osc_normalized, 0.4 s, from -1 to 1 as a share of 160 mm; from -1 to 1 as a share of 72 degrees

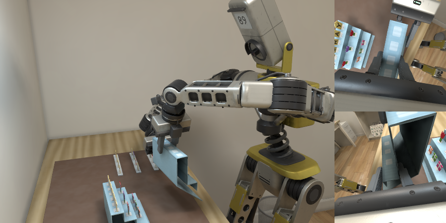R 449 -33 131, 0 90 -43, 100 0 0, 36. L 483 20 216, 0 -34 -94, -100 0 0, 36. Base. Camera 856 816 605, -41 -86 -29, -90 43 -2

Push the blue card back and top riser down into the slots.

[0.001, -0.002, -0.063, 0.000, 0.000, 0.000, 0.52, 0.109, 0.001, -0.104, 0.000, 0.000, 0.000, 0.43, 0.000, 0.000, 0.000]
